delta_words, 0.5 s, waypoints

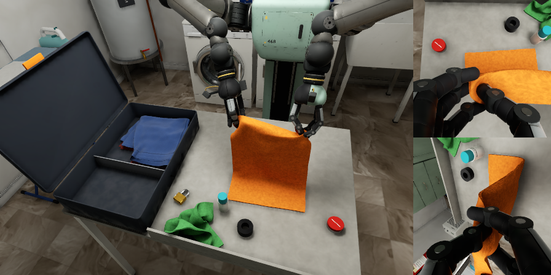R 41 589 661, 15 79 -60, 20 57 80, 0, tips 0 3 141, 23 -8 141, 0 19 150, -23 -7 143. L 243 587 594, -19 86 -46, -92 0 39, 2, tips 0 2 144, 23 -12 143, 0 -18 150, -23 1 145. Base. Camera 853, -7 70 71, 99 10 0

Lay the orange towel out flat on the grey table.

R right 10 down 40 away 40 tipnear 4 cw 1t500517488i500500500m500474490r500496497 L right 10 down 40 away 40 tipaway 4 tipright 2 close 2t500477486i500500500m500526490r500509495 B500500500
